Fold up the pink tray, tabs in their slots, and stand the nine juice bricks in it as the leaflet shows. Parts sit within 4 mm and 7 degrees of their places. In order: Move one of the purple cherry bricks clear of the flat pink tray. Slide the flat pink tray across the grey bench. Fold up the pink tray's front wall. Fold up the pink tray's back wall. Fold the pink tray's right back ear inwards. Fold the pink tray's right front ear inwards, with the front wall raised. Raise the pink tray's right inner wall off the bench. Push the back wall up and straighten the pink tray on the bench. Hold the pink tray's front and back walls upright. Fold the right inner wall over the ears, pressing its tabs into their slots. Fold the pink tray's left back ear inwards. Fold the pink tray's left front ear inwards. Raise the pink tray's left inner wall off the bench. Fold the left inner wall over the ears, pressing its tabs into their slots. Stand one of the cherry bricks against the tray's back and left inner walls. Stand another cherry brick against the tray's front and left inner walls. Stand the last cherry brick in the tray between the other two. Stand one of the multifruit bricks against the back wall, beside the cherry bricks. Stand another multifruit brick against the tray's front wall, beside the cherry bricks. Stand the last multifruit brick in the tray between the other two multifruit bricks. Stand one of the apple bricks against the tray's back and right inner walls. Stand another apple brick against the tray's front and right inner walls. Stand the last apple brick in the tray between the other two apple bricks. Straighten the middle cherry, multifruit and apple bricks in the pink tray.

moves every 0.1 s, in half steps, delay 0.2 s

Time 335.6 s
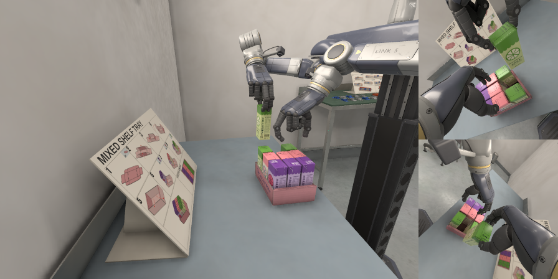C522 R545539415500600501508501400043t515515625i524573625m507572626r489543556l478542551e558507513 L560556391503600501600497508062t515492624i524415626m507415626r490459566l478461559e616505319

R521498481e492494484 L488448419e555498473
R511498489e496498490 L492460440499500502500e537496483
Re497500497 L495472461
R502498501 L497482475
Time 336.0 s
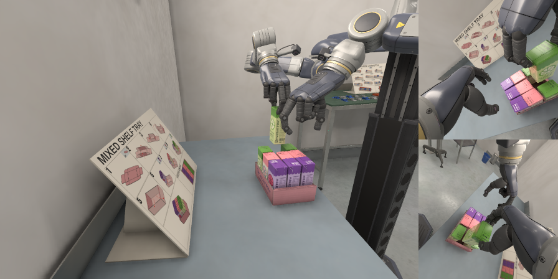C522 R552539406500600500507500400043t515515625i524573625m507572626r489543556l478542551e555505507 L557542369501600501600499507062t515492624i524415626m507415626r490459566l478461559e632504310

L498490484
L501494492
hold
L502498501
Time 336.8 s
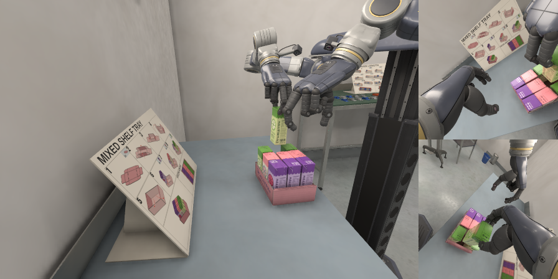C522 R553539405500600500507500400043t515515625i524573625m507572626r489543556l478542551e555505506 L555538362500600500600500507062t515492624i524415626m507415626r490459566l478461559e636503309

hold
L501500503
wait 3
R502500501
R501502498
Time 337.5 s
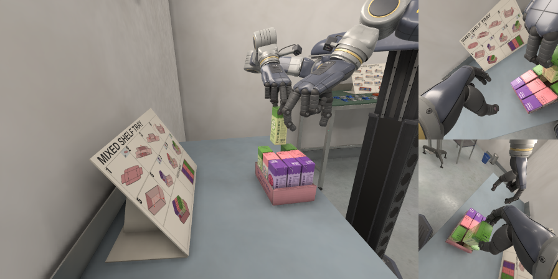C522 R553539405500600500507500400043t515515625i524573625m507572626r489543556l478542551e555505506 L555538362500600500600500507062t515492624i524415626m507415626r490459566l478461559e635503309

R501506498
R501510498
R502512501
R504514502500498500500
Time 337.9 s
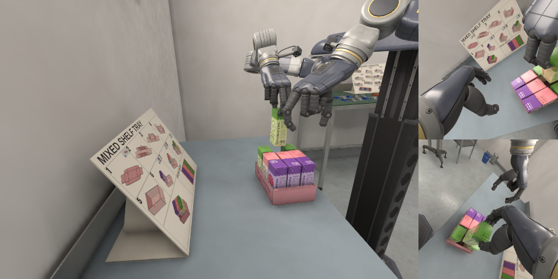C522 R552540405500600500507500400043t515515625i524573625m507572626r489543556l478542551e555505506 L555538362500600500600500507062t515492624i524415626m507415626r490459566l478461559e635503309

R502516501
R502514501
R502506501
R502500501
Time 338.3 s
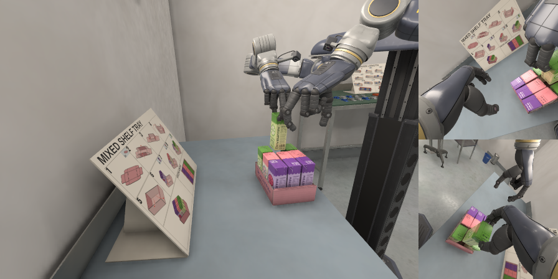C522 R552544405500600500508500400043t515515625i524573625m507572626r489543556l478542551e554508506 L555538362500600500600500507062t515492624i524415626m507415626r490459566l478461559e635503309

hold
hold
R503510499e499502497
R503526497e498510499
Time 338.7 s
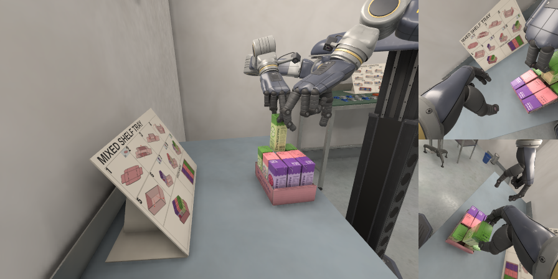C522 R552545405500600500508500400043t515515625i524573625m507572626r489543556l478542551e554509506 L555538362500600500600500507062t515492624i524415626m507415626r490459566l478461559e635503309

R504538495e496520498
R503546493e495522496
R504550495e497522501
R503550499e498526499
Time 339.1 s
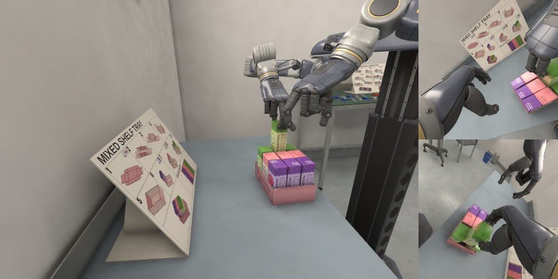C522 R552552404500600500508500400043t515515625i524573625m507572626r489543556l478542551e554511506 L555538362500600500600500507062t515492624i524415626m507415626r490459566l478461559e635503309

R502544505496500500500e504532512
R502538510492500499500e509532519
R502534512491500501500e511534520
R501532513491500501500
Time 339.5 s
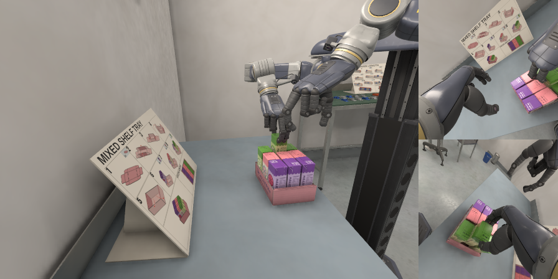C522 R552562404500600499508499400043t515515625i524573625m507572626r489543556l478542551e554516507 L555538362500600500600500507062t515492624i524415626m507415626r490459566l478461559e635503309

R502526510
R502522505498500499500
R504516502
R502512501502500501500
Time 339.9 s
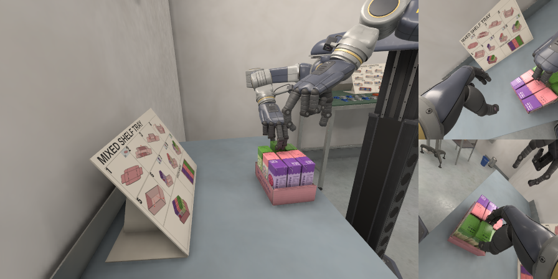C522 R552569406501600493508493401043t515515625i524573625m507572626r489543556l478542551e557524512 L555538363500600500600500507062t515492624i524415626m507415626r490459566l478461559e635503309

R502506501
hold
hold
hold
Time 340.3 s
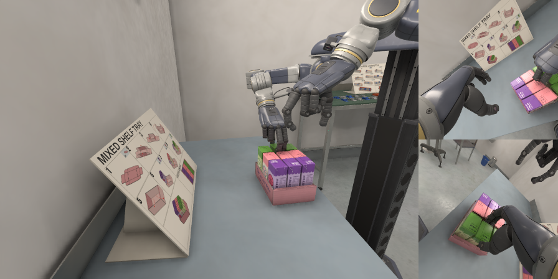C522 R552572406501600493508493401043t515515625i524573625m507572625r489543556l478542551e557525512 L555538363500600500600500507062t515492624i524415626m507415626r490459566l478461559e635503309

Rt500506499i500498499m500497499
Rt500501500i500501500m500501500
Rt500499500i500502500m500502500
Rt500498500i500503500m500503500
Rt500497500i500504500m500505500
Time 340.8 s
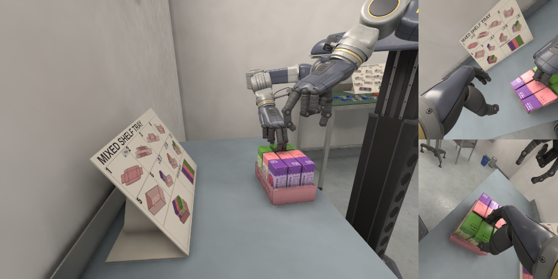C522 R552572406501600493508493401044t515513625i524573625m507572625r489543556l478542551e557526512 L555538363500600500600500507062t515492624i524415626m507415626r490459566l478461559e635503309

Rt500495500i500507500m500510500r500499502l500499501
Rt500498500m500511501r500500504l500499503
Rt500501500i500504500m500511501r500499504
Rl501499505
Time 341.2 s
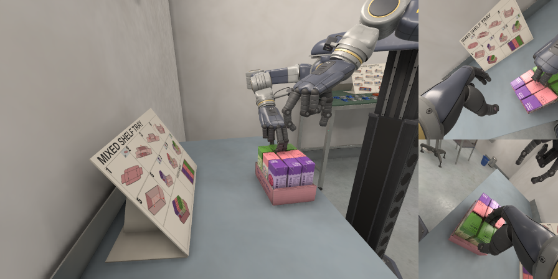C522 R552572406501600493508493401054t515509625i524579625m506577625r490542557l478541552e557526512 L555538363500600500600500507062t515492624i524415626m507415626r490459566l478461559e635503309

Rt500502500m500506500r501497504
R502502501r501498504l500500503
R503502503r500499505l500500502
R502498505m500504501r500500502
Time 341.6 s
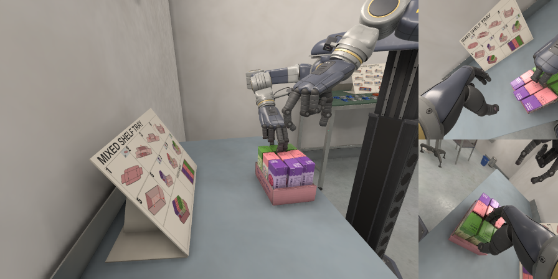C522 R552572406501600493508493401057t515511625i524582625m506582625r490541561l478540556e557526512 L555538363500600500600500507062t515492624i524415626m507415626r490459566l478461559e635503309

R501490503r500500502l501499502
R502478501m500501501
R503468499m500499500e495478496
R504472500m500497500
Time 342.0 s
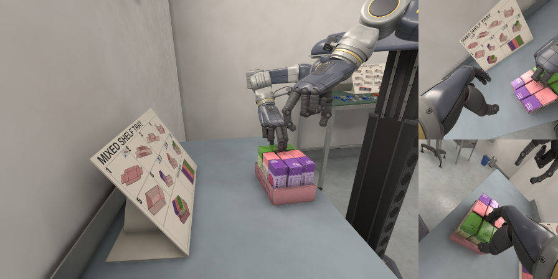C522 R552571407501600494508494401058t515511625i524582625m506586626r490540566l479539559e558525513 L555538362500600500600500508062t515492624i524415626m507415626r490459566l478461559e635503309

Rm500496500
Rm500497500
hold
hold
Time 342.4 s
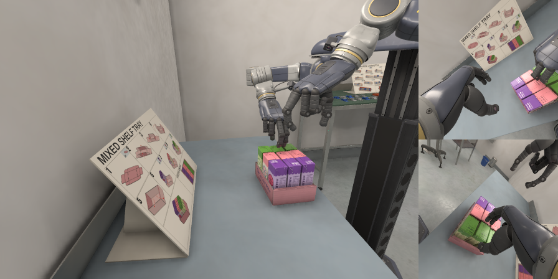C522 R552566407500600494508494401057t515511625i524582625m506583626r490540566l479539560e557522512 L555538362500600500600500508062t515492624i524415626m507415626r490459566l478461559e635503309

hold
R502498501
R501498503
R501500503
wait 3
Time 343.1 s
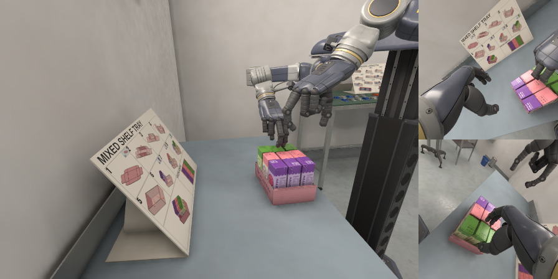C522 R552567407501600494508494401056t515511625i524582625m506582626r490540566l479539560e557522512 L555538362500600500600500507062t515492624i524415626m507415626r490459566l478461559e635503309

R503478508t500493500i500508500m500508500
R503458519
R504444536
R505440550e525476539 Le497504501
R506442552e528476538 Le497504501
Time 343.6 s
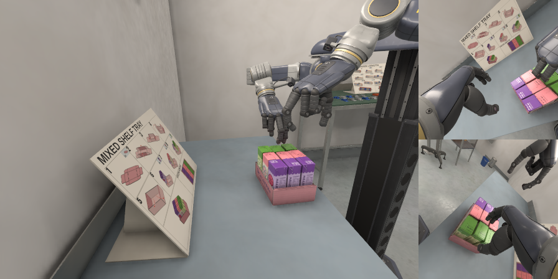C522 R552563408501600494508494401064t515508625i524586625m506586626r490540566l479539560e558521514 L555538362500600500600500507062t515492624i524415626m507415626r490459566l478461559e635503309

R506448548e525486532
R505462535e519492523
R503476523e512494514
R503484514
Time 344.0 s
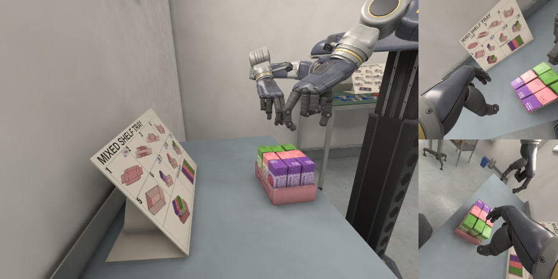C522 R553550420500600493508493401071t515504625i524590625m506590626r490540566l479539560e564516523 L555538363500600500600500507062t515492624i524415626m507415626r490459566l478461559e635503309

R501488509
R502494505
hold
hold
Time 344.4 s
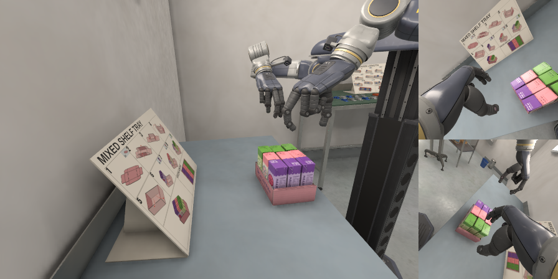C522 R553546423501600494508494401071t515504625i524590625m506590626r490540566l479539560e567515525 L555538362500600500600500507062t515492624i524415626m507415626r490459566l478461559e635503309

R483512484502500494500t500503500i500495500m500496500 L506524502506500502500t500496500i500504500m500505500
R459524468505500489500t500504500m500495500 L509552504514500504500t500495500
R443536455504500484500i500495500m500495500e454510439 L510576502521500502500t500495500i500504500m500506500e527566483
R434542446505500483500t500503500i500495500m500495500 L510588502523500501500t500496500i500505500m500506500e530572485
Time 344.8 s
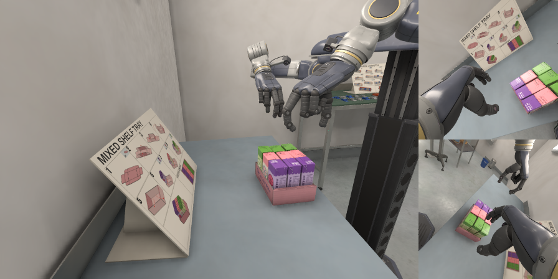C522 R552546423502600494508494401070t515505625i524589625m506589626r490540566l479539560e565516523 L555540363500600502600500507060t515491624i524416626m507416626r490459566l478461559e636505308

R430544445507500483500t500503500i500495500m500495500 L513588505521500502500t500496500i500505500m500506500e532578490
R433544448507500483500t500503500i500495500m500495500 L512584507519498501500t500496500i500505500m500506500e530576495
R450544459506500485500t500504500i500495500m500494500 L509576510513498501500t500496500i500506500m500506500e519560501
R467546471504500491500t500504500i500495500m500494500 L504568512506500502500t500496500i500506500m500506500e512546503
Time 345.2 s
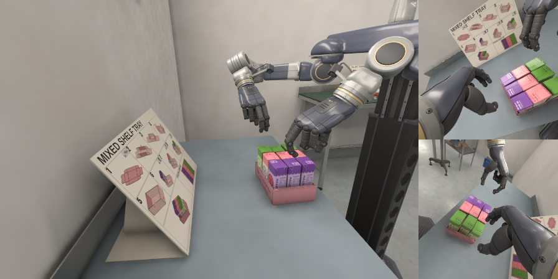C522 R539554413514599498508497400060t515509625i524583625m506583626r490540566l479539560e555519508 L557556364499599516600500507049t515486624i524421626m507423626r490459566l478461559e643521305

R488554486t500504500i500495500m500494500 L503562514t500496500i500506500m500506500e501538507
R507562499500502500500t500504500i500495500m500494500 L501558513t500496500i500506500m500506500e497534507
R516564504t500504500i500495500m500494500 L502546510t500495500i500506500m500506500
R516560502t500505500i500495500m500494500 L502534505t500495500i500506500m500506500
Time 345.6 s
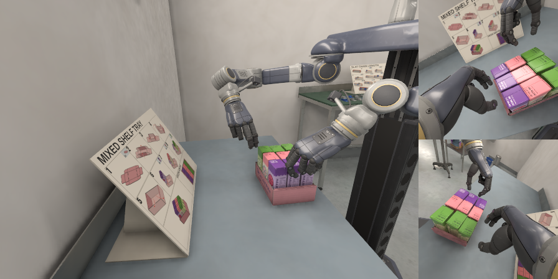C522 R529565405524597502508500400049t515513625i524576625m506576626r490540566l479539560e550524496 L558573366498597524600500508037t515481624i524428626m507431626r490459566l478461559e646532305

R513550501t500505500i500495500m500494500 L501530503t500495500i500506500m500506500
R508538501t500505500i500495500m500494500 L501528503t500495500i500506500m500506500
R506530502t500505500i500495500m500494500 L501514503t500495500i499506500m500506500
R506526502t500506500i500495500m500494500e503512499 Lt500495500i499507500m500507500
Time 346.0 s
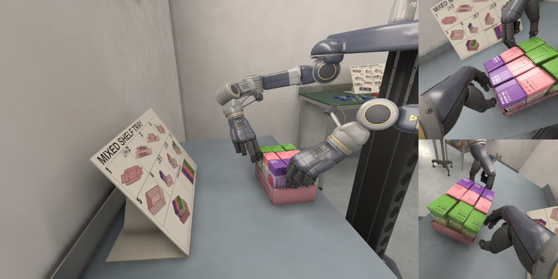C522 R532580405524597502507500400035t515519625i524569625m506568626r490540566l479539560e552532498 L558584368498597524600501508022t515475625i524437626m507439626r490459566l478461559e646538307

R504514502t500506500i500495500m500494500e501504498 Lt500495500i500507500m500507500
Rt500506500i500495500m500494500e499500497 Lt500494500i500507499m500505499
R503500499t500506500i500495500m500494500 Lt499494500
Rt500506500i500495500m500494500 Lt499494500
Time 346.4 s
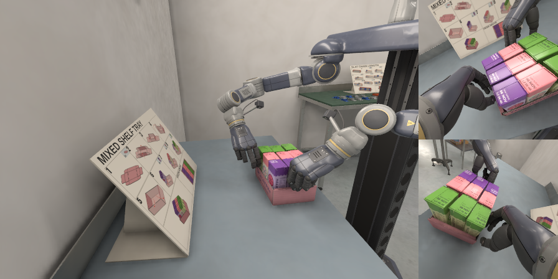C522 R533586405524597502507500400021t515525625i524563625m506560626r490540566l479539560e552534498 L558586368497597524600501508008t516469625i524445626m507447626r490459566l478461559e646539307

Rt500506500i500495500m500494499 Lt500494500i500501500
Rt500506500i500495500 L502500501t500494500
Ri500496500m500500499 Lt500497499m500501500
R499484502t500493500i500511500m500515500 Lt502484494i498507497m499507496r500500498l501500499
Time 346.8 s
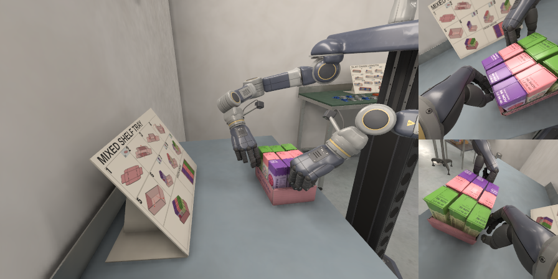C522 R533586405524597502507500400007t515533625i524557626m506552626r490540566l479539560e552534498 L558586368497597524600501508000t515462625i524449625m507450625r490459566l478461559e646539307

R495462502t500483500i500515500m500518500 L503498503t504471486i496514494m498513492r500500497l501500497
R493444501t500478500i500520500m500527501 L502498505t504470485i496515493m498514491
R494436500i500518499m500519500e492462494 Lt502480491i497510496m499509495r500500497l501499497
R500434500497500501500i500512500m500511500 L501500503t501490495i500506497m498504498r499500497l501499497
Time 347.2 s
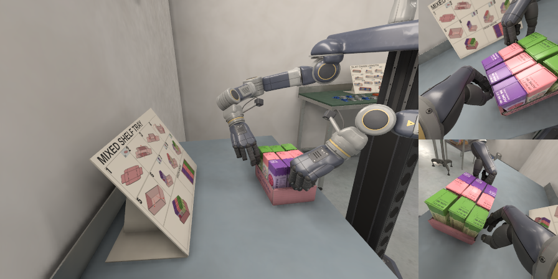C522 R532582405524597502507500400020t515529625i524563626m506563625r490540566l479539560e552533498 L558586369498597524600501508000t515457624i523450625m507451624r490459565l479461558e646540307

R506432500 Lt500499498i502502499m498500500
R524446506489500506500 Lt500500499i501501500m498499501r500500497l500500498
R549466507478502512500e524506558 Ll500499498
R564480512472504516500e535520571 Li500501500r500499498l500499499
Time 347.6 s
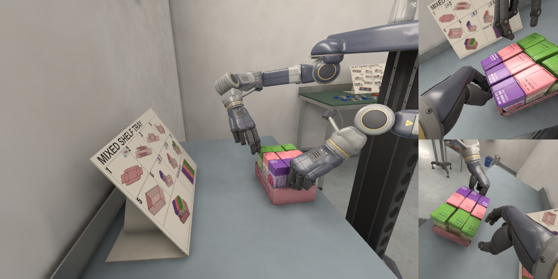C522 R532568405523597501507499400053t515513625i524581626m506581625r490540566l479539560e551525498 L558586369497597524600501508000t515457623i524450625m506451624r490460561l479460554e646540307

R569484511470504520500 Lr500499500l500500501
R566484508471504518500
R562486507472502514500
R543490505480502511500 Li499501499m500500499l500500501
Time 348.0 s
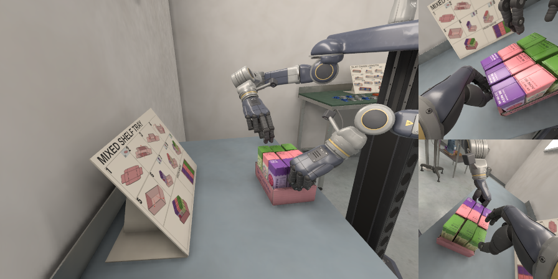C522 R543562406511598481506481402054t515513625i524581626m506581625r490540566l479539560e558529513 L558586369497597524600501508000t515459623i524450626m505450625r490459559l479459553e646540307

R518496503 Lm500501499r499500501
Lt500498500
hold
L502498501i500502500m501501500
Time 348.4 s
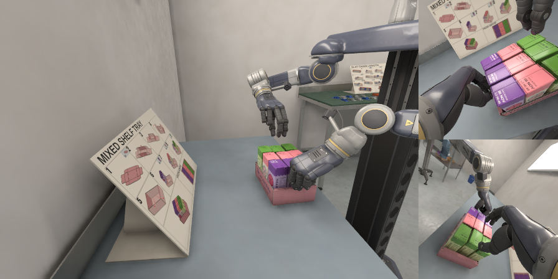C522 R552560406502594467507467406054t515513625i524581626m506581625r490540566l479539560e565535521 L558586369497597524600501508000t515459623i524450625m505451624r490459560l478460554e646540307

hold
L503498503t500498499
Li499502499
Lt500497499
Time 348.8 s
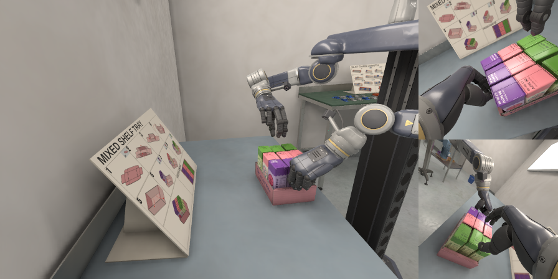C522 R552560406502595468507467406054t515513625i524581626m506581625r490540566l479539560e565535521 L558586369498597524600501508000t515459624i524450626m506451625r490459561l478460555e645540307

hold
hold
L503498503
L502498505
hold
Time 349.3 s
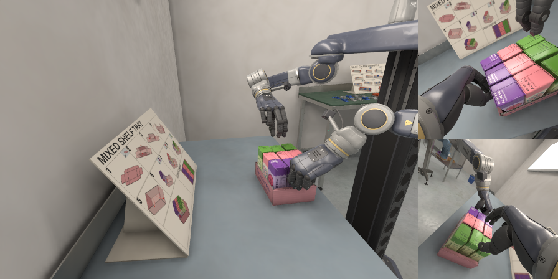C522 R552560406502595468507467406054t515513625i524581626m506581625r490540566l479539560e565535521 L558586369497597524600501508000t516459624i524450625m506451625r490459561l478460555e645540307

L501500503
hold
hold
L503498499
L502496494
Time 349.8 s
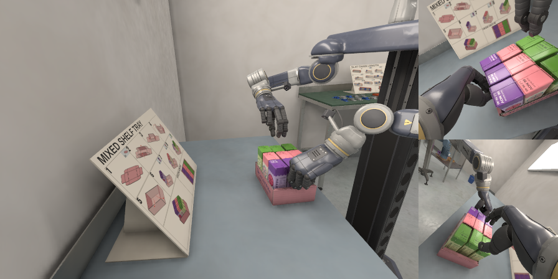C522 R552560406502595468507467406054t515513625i524581626m506581625r490540566l479539560e565535521 L558586370497597524600501508000t515459624i524450625m506451625r490459561l478460555e645540307

L503484493
L503472493e498476495
L502456494
L500442496
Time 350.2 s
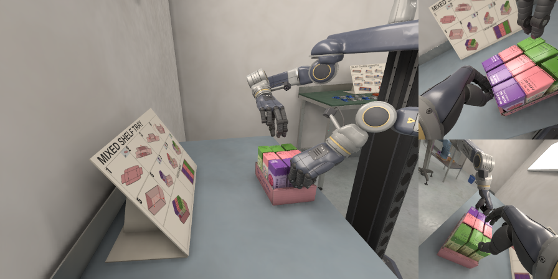C522 R552560406502595468507467406054t515513625i524581626m506581625r490540566l479539560e565535521 L558583369497597524600501508000t516459624i524450625m506451625r490459561l478460555e646539307

L499434497
L499434502
L498450521e473464502
L496470542
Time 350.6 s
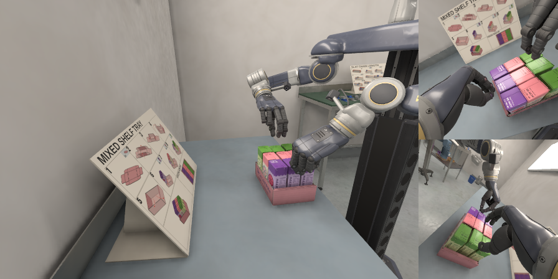C522 R552560406502595468507467406054t515513625i524581626m506581625r490540566l479539560e565535521 L557570368497597524600501508000t516459624i524450625m506451625r490459561l478460555e645532306

L493486558
L493496569
L495500565
L497504555e451496525
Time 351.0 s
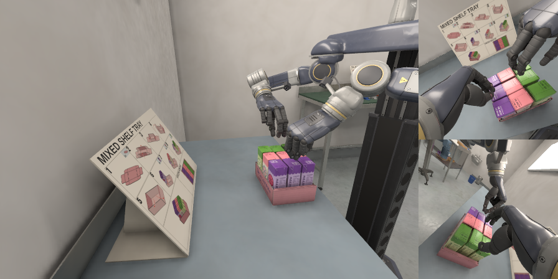C522 R552560406502595468507467406054t515513625i524581626m506581625r490540566l479539560e565535521 L556565378498597524600501508000t516459624i524450625m506451625r490459561l478460555e637527307

R504498500 L499512539e466496518
L500518522
L501512509
L502502501
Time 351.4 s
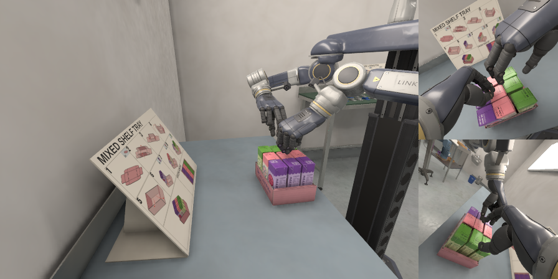C522 R552560406503595468507467406054t515513625i524581626m506581625r490540566l479539560e565535521 L555567388498597523600501508000t516459624i524450625m506451625r490459561l478460555e626526312

hold
hold
L504504502
L502508501
L503508499
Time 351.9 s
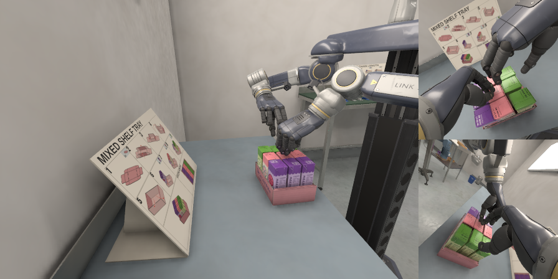C522 R552560406502595468507467406054t515513625i524581626m506581625r490540566l479539560e565535521 L555568389497597524600501508000t516459624i524450625m506451625r490459561l478460555e625527312

L503506499
L503506497
L503506493
L505506489
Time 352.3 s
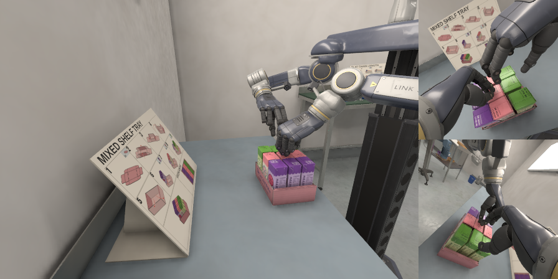C522 R552560406502595467507467406054t515513625i524581626m506581625r490540566l479539560e565535521 L554569389497597524600501508000t516459624i524450625m506451624r490459561l478460555e626528313

L505506489
L505506489
L504506491t500498499
hold
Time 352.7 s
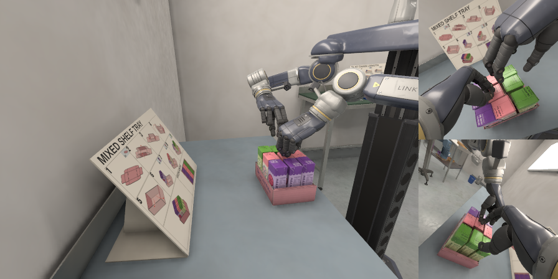C522 R552560406502595467507467406054t515513625i524581626m506581625r490540566l479539560e565535521 L555569387497597524600501508000t516459624i524450625m506452624r490459561l478460555e627528312

hold
Lm500499501
hold
R503502499
R502522494
R504542491e502520494
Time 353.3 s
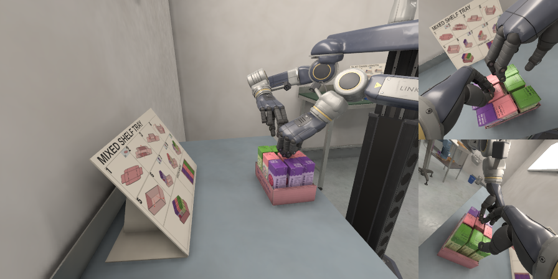C522 R552560406502595468507467406054t515513625i524581626m506581625r490540566l479539560e565535521 L555569386497597524600501508000t516459623i524450625m506452624r490459561l478460555e628528311

R503546493e502518494
R502540496
R503530499 Lm500499501
R503522499 Lt501498499
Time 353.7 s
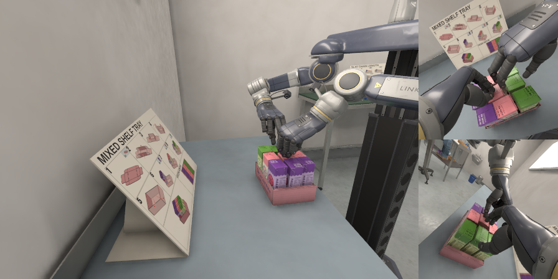C522 R552568405503595468507468406054t515513625i524581626m506581625r490540566l479539560e566539520 L554569386497597524600501508000t516459623i524450625m506452624r490459561l478460555e628528311

R503516499
R502510501
hold
hold
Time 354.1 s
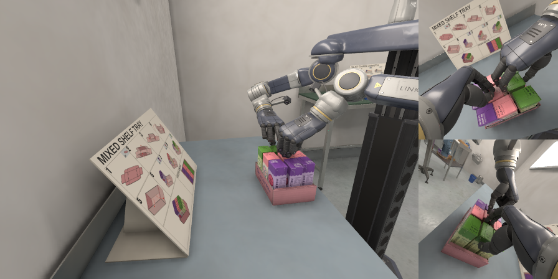C522 R553573405503595467507467406054t515513625i524581626m506581625r490540566l479539560e567542520 L555569386497597524600501508000t516459623i524450625m506452624r490459561l478460555e628528311

hold
R503500499t500510500i500492500m500491500
R503502499t500513500i500488500m500488500 Lt500497499
R503504499t500513500i500498500m500488500
Rt500505499i499499499m500500499r500500499
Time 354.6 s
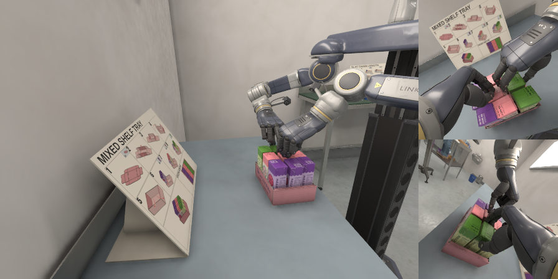C522 R553574405502595467507467406047t515516625i524578626m506577626r490540566l479539560e567542520 L555569386497597524600501508000t516459623i524450625m506452624r490459561l478460555e628528311

Rt501510498i499497499m500498498r500500498l500500498
Rt501512497i499493499m500495497r500500497l501500497
Ri499492499m500493498r500500497
Rr500500497l501501497
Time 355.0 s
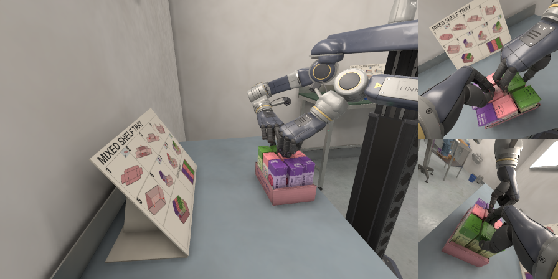C522 R553574405502595468507468406046t515517625i524579626m506578626r490540565l479539559e567543520 L555569386497597524600501508000t516459623i524450625m506452624r490459561l478460555e628528311

Rr500500497
hold
R502498501r500500497l500500498
R502494501
hold
R503496499i500494499r499501498l500501498
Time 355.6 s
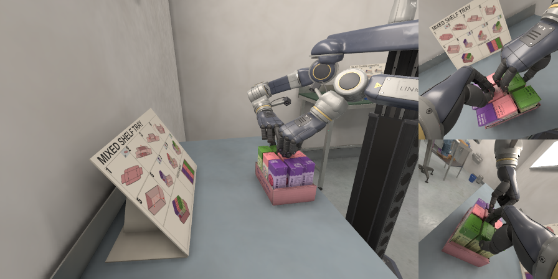C522 R553574405502595468507468406046t515517624i524578625m507577625r491540560l479540554e567543520 L555569386497597524600501508000t516459623i524450625m506452624r490459561l478460555e628528311

L505504498
hold
Rr500501499l500501499
R502496501
